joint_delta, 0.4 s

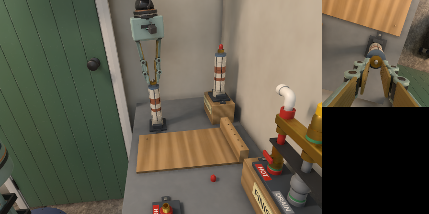R joints -21 41 109 1 30 102, 714 266 242, 0 1 -100, -99 -15 0, 26. Torso joints 220. Base. Camera 737 -580 534, 0 89 -46, 100 -5 -9

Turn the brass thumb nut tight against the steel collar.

R503503493495504881488 B500500500
